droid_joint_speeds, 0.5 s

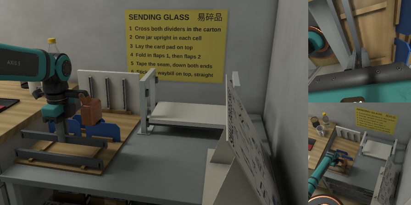R joints -24 -13 121 0 72 89, 471 185 81, 0 0 -100, 90 43 0, 11. Base. Camera 33 -552 509, 71 60 -36, 64 -77 -2

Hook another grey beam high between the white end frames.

[0.20, 0.08, -0.31, 0.00, 0.23, -0.28, 1.00, 0.000, 0.000, 0.000]
